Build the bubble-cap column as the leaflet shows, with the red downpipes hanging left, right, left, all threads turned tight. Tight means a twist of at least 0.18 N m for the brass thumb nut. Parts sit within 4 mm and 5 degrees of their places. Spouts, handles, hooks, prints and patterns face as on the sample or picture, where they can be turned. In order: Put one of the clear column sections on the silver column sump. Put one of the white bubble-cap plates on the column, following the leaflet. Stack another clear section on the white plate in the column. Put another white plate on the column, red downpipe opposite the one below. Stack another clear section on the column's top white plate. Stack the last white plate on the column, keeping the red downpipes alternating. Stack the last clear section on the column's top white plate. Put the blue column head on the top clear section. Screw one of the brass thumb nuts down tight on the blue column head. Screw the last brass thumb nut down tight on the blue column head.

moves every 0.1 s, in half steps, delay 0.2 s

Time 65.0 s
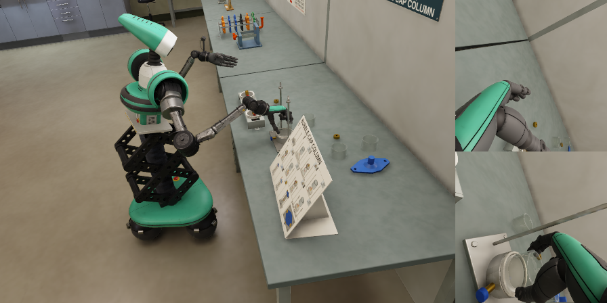C536 R544712592542588479574480564064t515506624i524583625m506585625r490542556l478542551e432701557 L482682750566495425431459441096t515512623i521394624m504394625r487393622l472396602e374733750

R500502500t500517499i499492500m500490499
Rt500506500i500497500m500497500
Rt501500500i500501500m500501500
Rt501499500i500501500m500501500
R500500500t501499500i500502500m500502500
Rt500498500i500502500m500502500
Rt500495500i500507500m500506500r500499501l500499501
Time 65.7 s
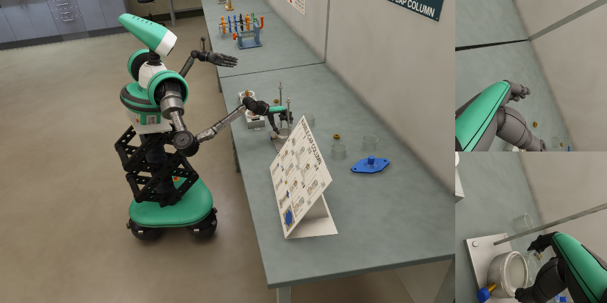C536 R544712592542588479574480564068t515503624i524585625m506588625r490542556l478542551e432701557 L482682750566495425431459441096t515512623i521394624m504394625r487393622l472396602e374733750

Rt500489500i500513500m500511500r500497503l500499504
Rt500487499i500516500m500514500r500499506l500499503
Rt500492500r500499505l501499505
Rl501499504
Rr500500502l501499504
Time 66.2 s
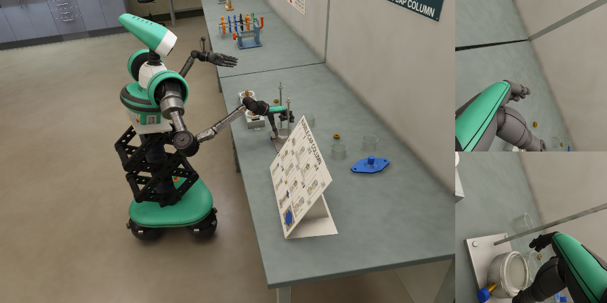C536 R544712592542588479574480564096t515490624i524603625m507602625r490540561l478540555e432701557 L482682750566495425431459441096t515512623i521394624m504394625r487393622l472396602e374733750

Rr500500502
Rr500500502
R500496500r500500502l500500501
R500482500r500500502
R498468498
R494462496502498500500
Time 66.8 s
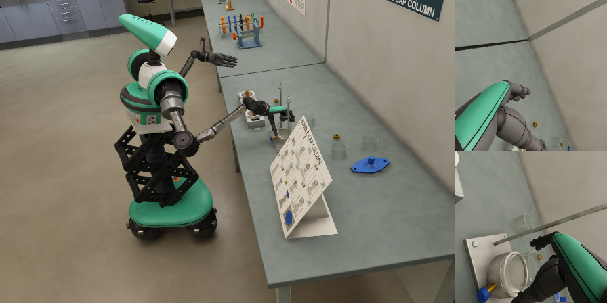C536 R544711592542588479574480564096t515490624i524603625m507603625r490540565l479539559e433701557 L482682750566495425431459441096t515512623i521394624m504394625r487393622l472396602e374733750

R488464490504494498500
R473458479510486496500
R459452470516476495500
R451452468520470497500
R451458474522466497500
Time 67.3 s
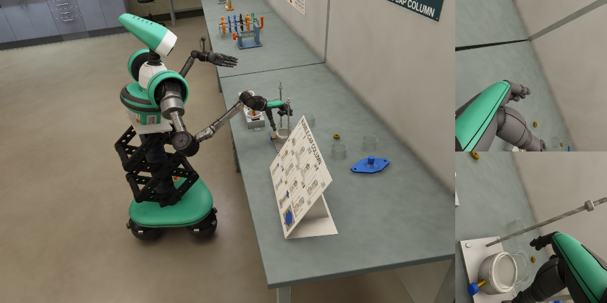C536 R539701588546588489567474569096t515490624i524603625m507603625r490540566l479539560e431703557 L482682750566495425431459441096t515512623i521394624m504394625r487393622l472396602e374733750

R454470488522464499500
R460482502520464499500
R467498521518464501500
R472512539518462503500
R480524557516462505500
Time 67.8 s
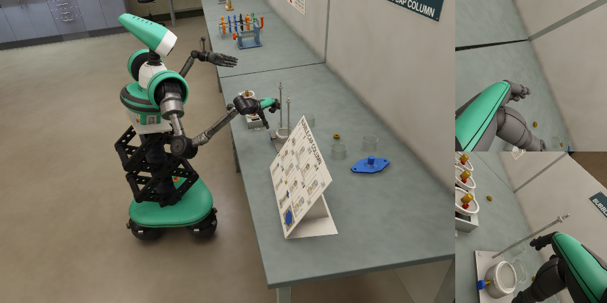C536 R528695588546587518544460580096t515490624i524603625m507603625r490540566l479539560e429708560 L482682749566495425431459441096t515512623i521394624m504394625r487393622l472396602e374733750

R483532569514462505500e512506506
R489538582510460504500e518500507
R492542588508460504500e526496507
R494536590504460504500
R492532586500460504500
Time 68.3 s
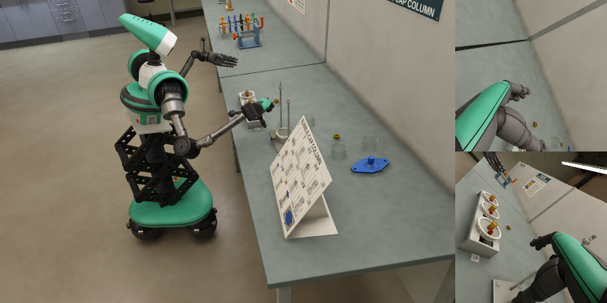C536 R524703607533585541517452586096t515490624i524603625m507604625r490540566l479539560e433709562 L482682750566495425431459441096t515512623i521394624m504394625r487393622l472396602e374733750

R493518580496460504500
R491506574492460502500
R485492563488462497500
R480482557484464495500
R474474555480468491500e542446496
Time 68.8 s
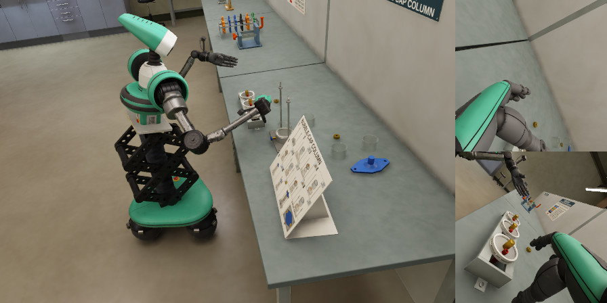C536 R521707627515588544488457589096t515490624i524603625m507604625r490540566l479539560e445703564 L482682750566496425431459441096t515512623i521394624m504394625r487393622l472396602e373733750

R470468553477470487500
R462464550475476483500
R460462548473480479500
R462468540477486479500
R471476531483492483500
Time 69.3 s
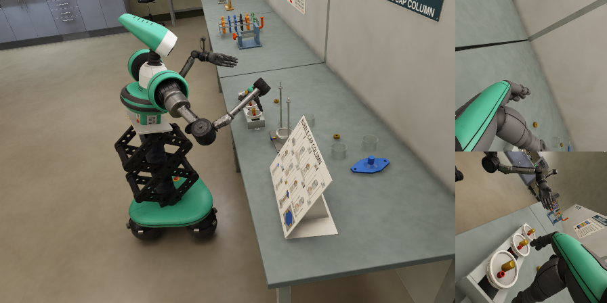C536 R513700639517594528462480590096t515490624i524603625m507603625r490540566l479539560e454690563 L482682750566495425431459441096t515512623i521394624m504394625r487393622l472396602e374734750

R483488517
hold
R500500500500500500500
hold
R500498500
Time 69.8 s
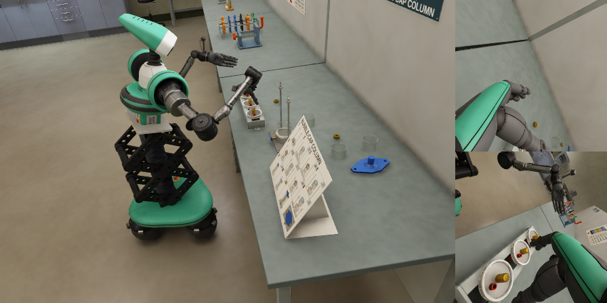C536 R510697643523595521458490590096t515490624i524603625m507603625r490540566l479539560e455686562 L482682749566495425431459441096t515512623i521394624m504394625r487393622l472396602e374734750

hold
hold
B502498495
B507491482
B514482464
B520473448
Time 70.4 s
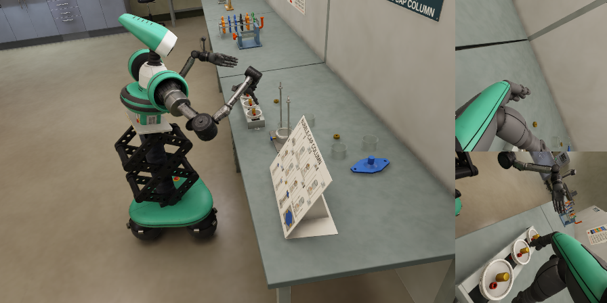C536 R510696641524595521459491591096t515490624i524603625m507604625r490540566l479539560e455686560 L484682748565495424430459442096t515512623i521394624m504394625r487393622l472396602e377734749

B524468437
B525466433
B523468437
B518474448
B513482464
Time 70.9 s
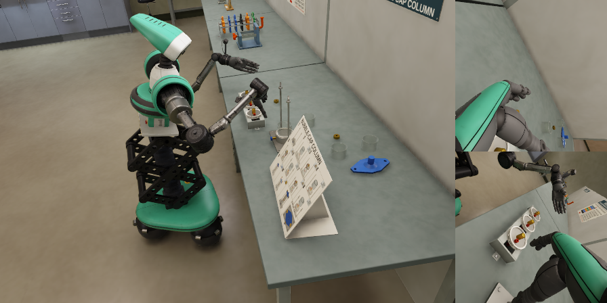C536 R521697602527595516479490597096t515490624i524603625m507604625r490540566l479539560e449686535 L517683712548496412419459458096t515512623i521394624m504394625r487393622l472396602e411734736

B506492483
hold
hold
hold
hold
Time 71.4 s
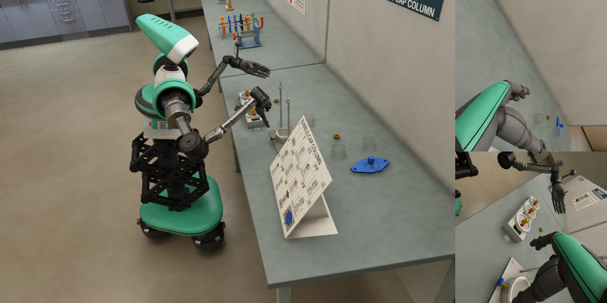C536 R521696590528595514485490598096t515490624i524603625m507604625r490540566l479539560e446686528 L525682700542495410417459463096t515512623i521394624m504394625r487393622l472396602e421734731

hold
hold
hold
R494496518500494502500
R491494537501486504500
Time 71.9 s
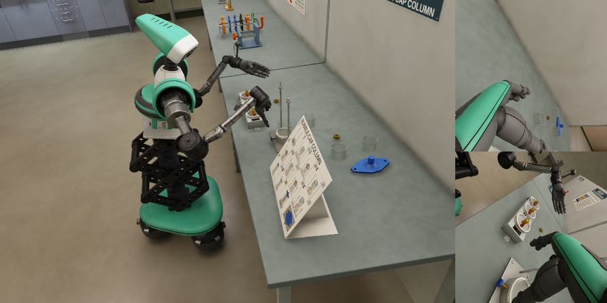C536 R521697590528595514485490598096t515490624i524603625m507604625r490540566l479539560e446686528 L525682700542495410417459463096t515512623i521394624m504394625r487393622l472396602e421734731

R483490564500476506500
R478486584498468509500
R473484596499462511500
R469486597499460511500
R466490593499460511500
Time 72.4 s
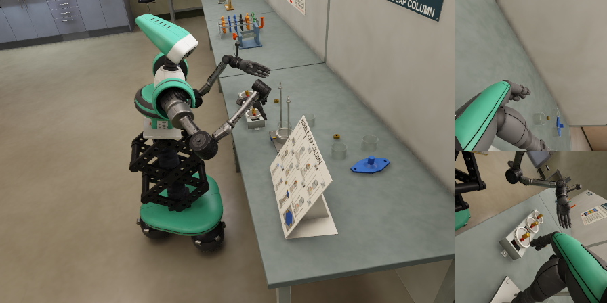C536 R516694606519596518465489593096t515490624i524603625m507604625r490540566l479539560e459691537 L525682700542496410417459463096t515512623i521394624m504394625r487393622l472396602e421734731

R460492588498460509500
R458494581498460509500
R457496573496462507500
R462496563495462505500e543486549
R468496553495460505500e538468538
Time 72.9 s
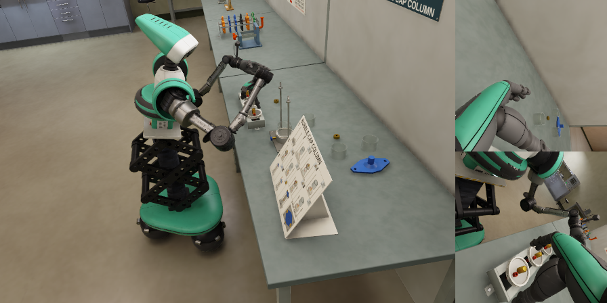C536 R506693628504598520437487576096t515490624i524603625m507604625r490540566l479539560e475695554 L525682700542495410417459463096t515512623i521394624m504394625r487393622l472396602e421734731

R479494540495460505500e535458530
R489494530497460503500e533456533
R504492517496460499500e530452530
R518490506495460497500e528448530
R532490494497460497500e523444527
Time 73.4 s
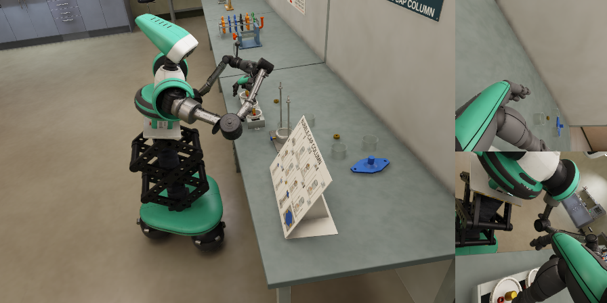C536 R502692638495599515414488550096t515490624i524603625m507604625r490540566l479539560e484685563 L525682700542495410417459463096t515512623i521394624m504394625r487393622l472396602e421734731

R538496488499462494500e519448526
R539508490500466492500e514464523
R534526497501472489500e508476516
R523548511505482488500e503484503
R510562522507490488500e498486492
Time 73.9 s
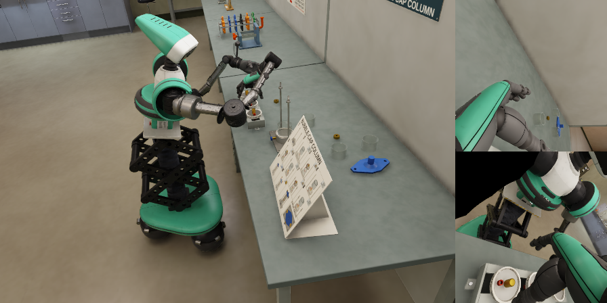C536 R510693636496599513403493521096t515490624i524603625m507604625r490540566l479539560e489675569 L525683700542495410417459463096t515512623i521394624m504394625r487393622l472396602e421734731

R498560523508496490500e497492488
R494542518e496500491
R496520509503502497500
hold
hold
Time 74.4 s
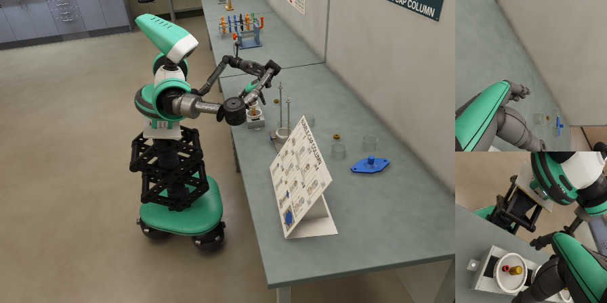C536 R511705641502598517401499517096t515490624i524603625m507604625r490540566l479539560e488673568 L525682700542495410417459463096t515512623i521394624m504394625r487393622l472396602e421733731

hold
R500516500
R500536500
R498550500
R498552500
R498544500
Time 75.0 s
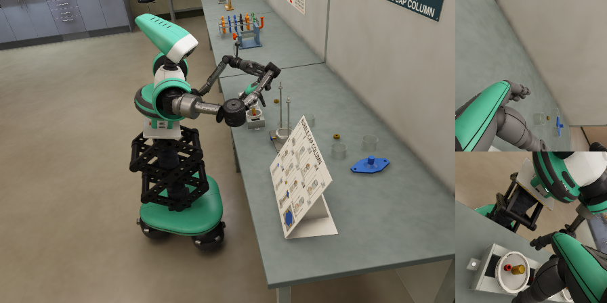C536 R511710641502598517402499517096t515490624i524603625m507604625r490540566l479539560e488676567 L525682700542495410417459463096t515512623i521394624m504394625r487393622l472396602e421733731

R500530500
R500514500
hold
hold
hold
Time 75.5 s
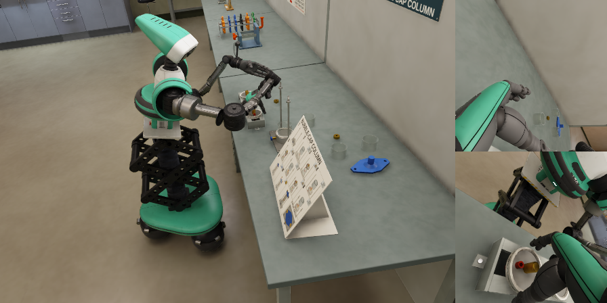C536 R511718641502598517402499517096t515490624i524603625m507604625r490540566l479539560e487679567 L525682700542495410417459463096t515512623i521394624m504394625r487393622l472396602e421733731

Rt500508501i500495500m500495500
Rt500514501i500490500m500489500
Rt500513500i500489500m500488500
Rt500509500i500490500m500489500
Rt500502501i500500501m500501500
Rt500512502i499498501m500498500r500500497l500500498
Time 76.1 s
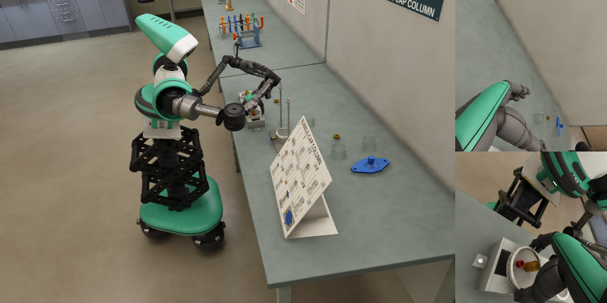C536 R511718641503598517402499517078t515500624i524593625m506593625r490540566l479539560e487679567 L525682700542495410417459463096t515512623i521394624m504394625r487393622l472396602e421733731

Rt501522501i499494501m500495500l501500497
Ri499492501m500492500r500500497
R500490500i499489501m500490500r500500497l501501497
R500472500m500489499r500500497
R500452500500502500500r500500497l500500498e501476496
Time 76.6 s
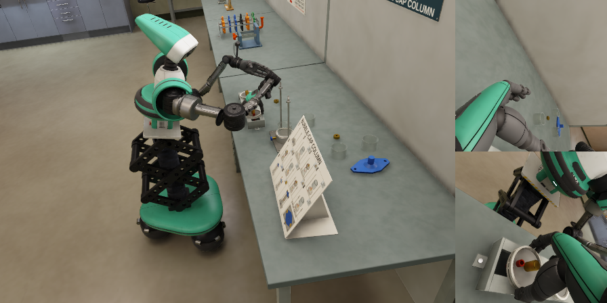C536 R511717641503598517402500517076t515503625i524595626m506594626r490540562l479539556e487679567 L525682700542495410417459463096t515512623i521394624m504394625r487393622l472396602e421733731

R498440500500506500500t500519499r500500497l500500498
R498440500500516500500
R497448503502528500500r500501498l500501498
R497458503501538498500
R496464501501540498500
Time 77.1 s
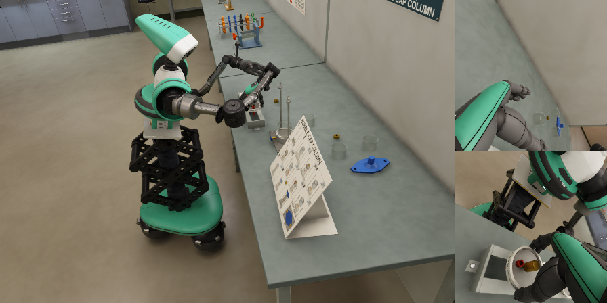C536 R511705641505598517404500528076t515503625i524594626m506593625r490540558l479540553e487674565 L525682700542495410417459463096t515512623i521394624m504394625r487393622l472396602e421734731

R498466499502540500500m500491500r500501498l500501498
R498466499502542500500e483484467
R497468497502542500500e481482466
R497470495500542498500r499502499
R496472493500540498500
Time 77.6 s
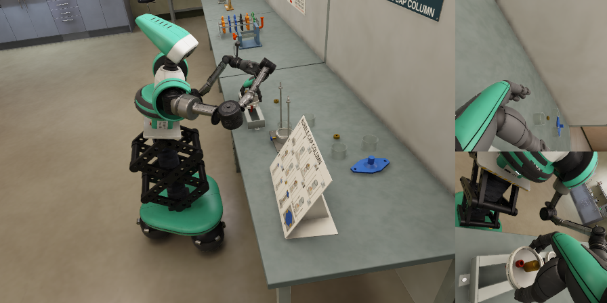C536 R511696641512598515420500560076t515503625i524594626m506594626r490541556l478542551e483670557 L525682700542495410417459463096t515512623i521394624m504394625r487393622l472396602e421734731

R496472491501540498500
R497474488501542498500
R498476484501542498500
R497478480500542498500
R496478476500540500500
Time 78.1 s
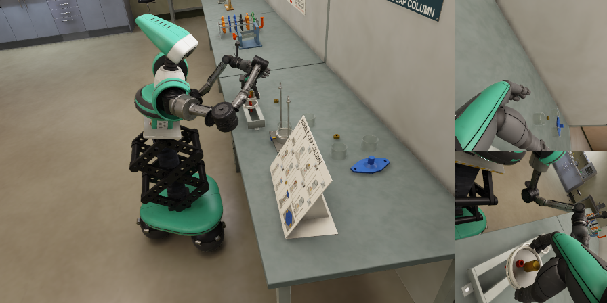C536 R511690638518598510447501584076t515503625i524594626m506594626r490543556l478542551e477668548 L525682700542495409417459463096t515512623i521394624m504394625r487393622l472396602e421734731

R497482472500540498500
R497484464500540498500e459486461
R497486457500542498500e452486456
R498488451500542498500
R497494447500540498500
